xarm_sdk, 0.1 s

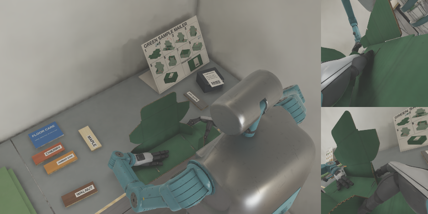R 386 -153 864, -10 90 -42, 99 11 0, 96, tips 15 -12 123, 20 106 124, 4 107 125. L 427 100 778, 7 -34 -94, 28 91 -31, 29, tips 56 -104 74, 27 -143 97, 4 -153 103. Base. Camera -261 593 2181, 51 -41 -75, -62 -79 1
right.set_servo_cartesian([385.9, -153.5, 864.4, 179.5, -64.9, 97.0])
right.set_gripper_position(850)
right.move_thumb(15.3, -12.0, 123.1)
right.move_index(20.4, 106.1, 124.0)
right.move_middle(4.4, 106.8, 124.9)
left.set_servo_cartesian([427.1, 100.1, 778.4, -161.6, 8.9, 166.0])
left.set_gripper_position(259)
left.move_thumb(55.7, -104.0, 74.3)
left.move_index(26.5, -143.3, 97.0)
left.move_middle(4.4, -153.2, 102.8)
base.move(0.0, 0.0, 0.0)

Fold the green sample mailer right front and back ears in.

right.set_servo_cartesian([392.5, -125.9, 863.0, 179.5, -64.9, 91.8])
right.move_thumb(15.7, -11.8, 123.1)
right.move_index(21.1, 104.1, 124.8)
right.move_middle(4.4, 106.7, 124.9)
left.set_servo_cartesian([426.5, 103.6, 768.4, -164.9, 8.8, 165.6])
left.set_gripper_position(124)
left.move_thumb(55.0, -104.0, 74.4)
left.move_index(28.6, -130.0, 109.0)
left.move_middle(5.4, -149.7, 106.8)
base.move(0.1, 0.0, 0.0)
